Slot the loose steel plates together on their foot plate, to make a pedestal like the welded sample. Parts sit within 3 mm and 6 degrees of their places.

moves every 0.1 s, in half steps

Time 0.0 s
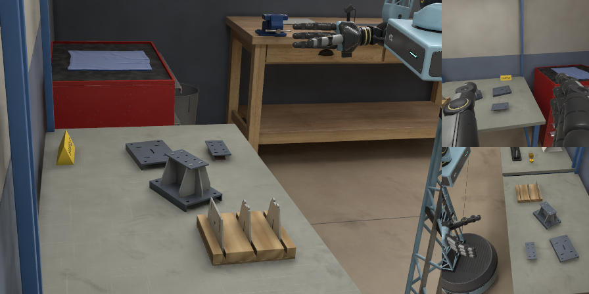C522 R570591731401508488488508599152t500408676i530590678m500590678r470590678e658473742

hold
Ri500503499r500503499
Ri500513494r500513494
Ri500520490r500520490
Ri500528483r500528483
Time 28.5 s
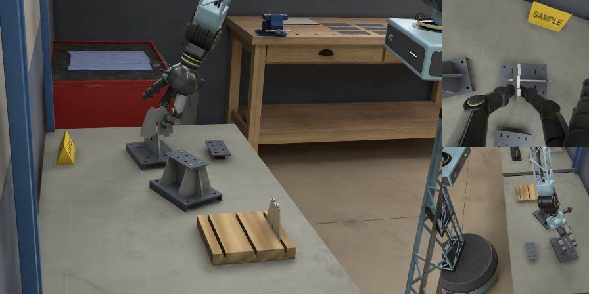C522 R462644670461592492462492592000t500489674i530626655m500509677r470626655e530482635

R500536500
R501528502
R503520501
R502516499
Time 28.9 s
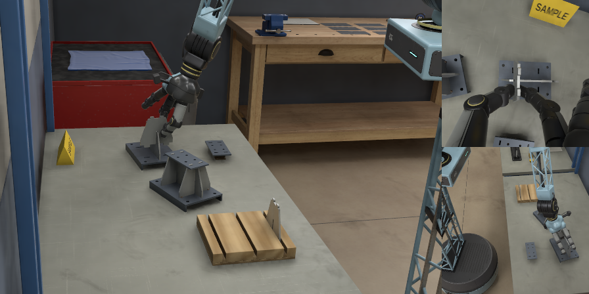C522 R462651671461592492462492592000t500489674i530626655m500509677r470626655e527487636

R502510499
R500502500
hold
hold
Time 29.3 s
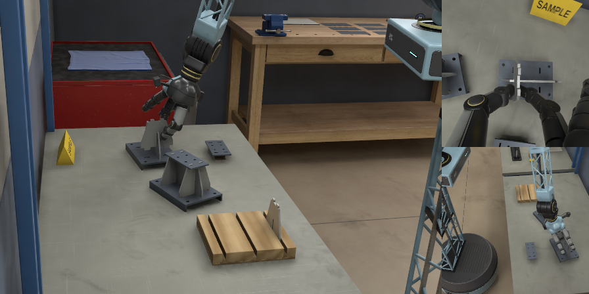C522 R462653670461592492462492592000t500489674i530626655m500509677r470626655e527488636

R501512497500504500500e496512489
R501524497500508500500
R501528497500508500500
R501522497500508500500
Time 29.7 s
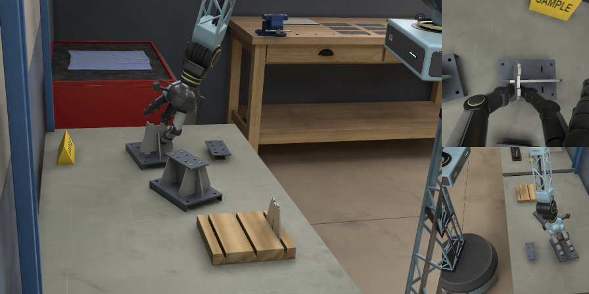C522 R462657670461592494466492594000t500489674i530626655m500509677r470626655e526492635

R502512499
R499506498502500499500
R500502500502492499500
R499502503500486500500
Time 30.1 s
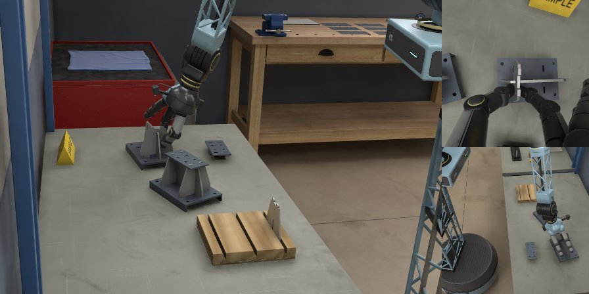C522 R462659670461592494466491594000t500489674i530626655m500509677r470626655e525494634

R500502504499482498500
R500502504499482498500
R499504503500492500500
R500502500500506500500
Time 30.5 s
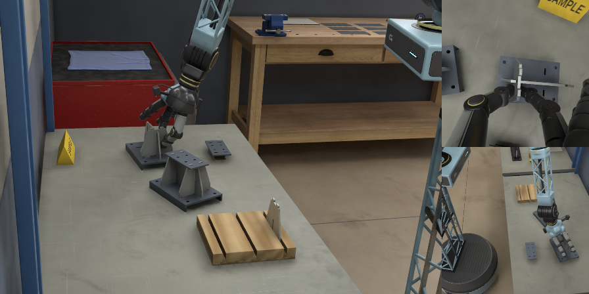C522 R462659671463592490456492590000t500489674i530626655m500509677r470626655e525495637

R501500497500514500500e501498485
R502500495500516500500
R503500497500512500500
hold
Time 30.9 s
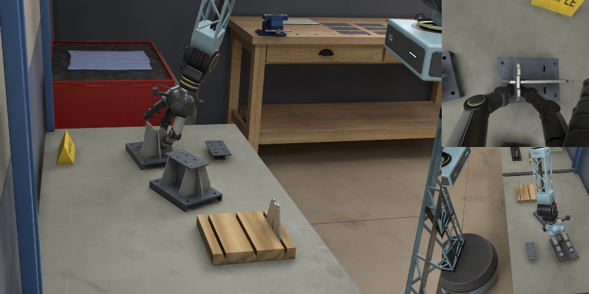C522 R462660670462592494465492593000t500489674i530626655m500509677r470626655e525494635

R502498499
hold
R500500500t500520489m500468481
R500504500499496503500t500507497m500488495
R501506502499492503500t500499500m500500501
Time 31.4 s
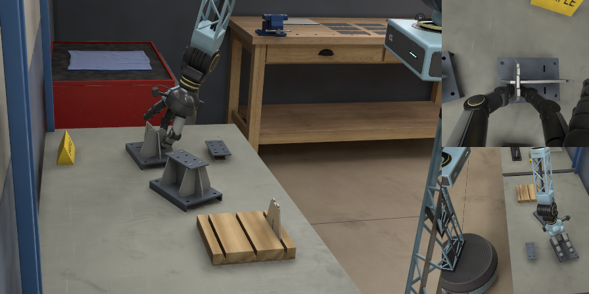C522 R462660670461592494465492593000t500488674i530626655m500509677r470626655e524495635

R503504501499494503500m500501500
R501502502t500499500
Rm500500499
Rt500497500m500502499
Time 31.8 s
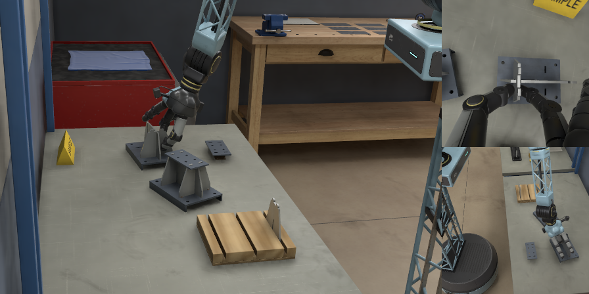C522 R462661670461592492463492592002t500486675i530626655m500512678r470626655e524496635

R500500500t500496499m500503499
hold
Rt500498500m500503500
Rt500498501i500499501m500502501r500499501
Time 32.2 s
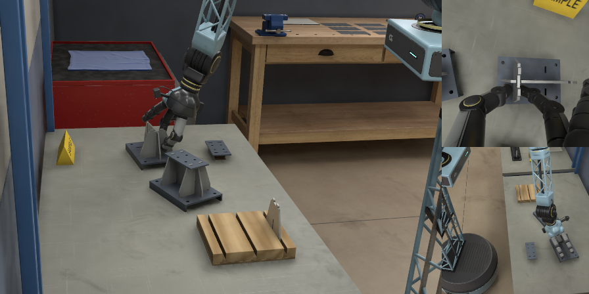C522 R462661670461592492463492592009t500483674i530626655m500515677r470626655e524496635

R503496501t500496501m500505501
R505484502t500493501m500507501
R510464505i500499501r500499501
R518438508e521444499
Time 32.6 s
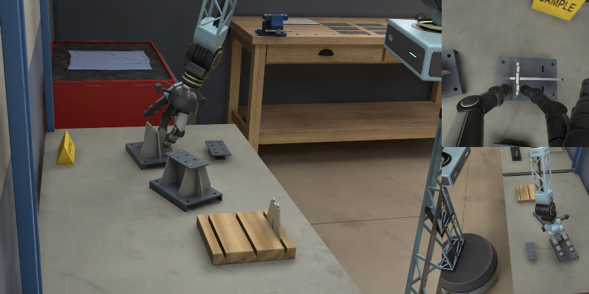C522 R463656671460591492463492592021t500477675i530625656m500521678r470625656e525492636

R524420508m500502500e529428498
R532412499500494500500e537418497
R541418483500488500500e541420491
R550446452502478499500e534440477
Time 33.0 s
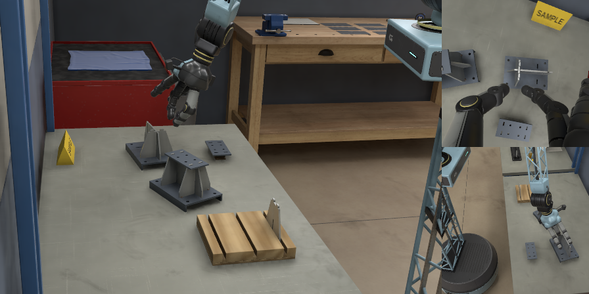C522 R471638669460591491458491590023t500476675i530625657m500522678r470625657e533476634

R556476422502468499500e522462462
R558496404500464500500e514478452
R560502403500462500500e514484450
R561500405500462500500e514486450
